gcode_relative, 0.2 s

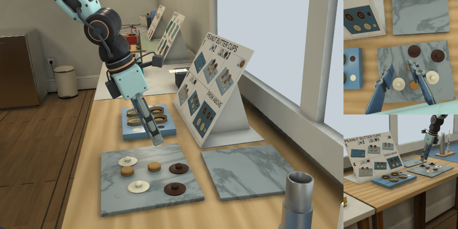R 472 -125 96, 32 -5 -95, -17 -99 -1, 45. Camera 149 -833 436, 44 82 -36, 87 -49 -5

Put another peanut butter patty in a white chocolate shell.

G91 G1 X-11.0 Y-18.9 Z-3.7 A0.1 B0.3 C-1.8 S44.7
